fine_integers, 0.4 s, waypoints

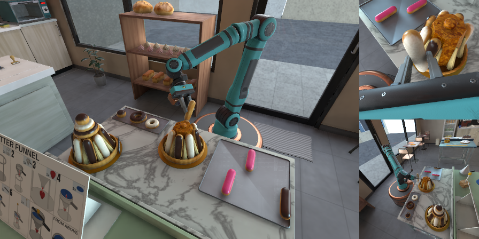R 492 -128 936, 47 60 -65, 85 -51 14, 30. Camera 1161 155 1444, -70 -35 -62, -44 90 0
49216,-12822,93602,-22310,-13610,-11317,3035

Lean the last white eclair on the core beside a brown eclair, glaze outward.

54697,-18782,92235,-22435,-11434,-10920,2886
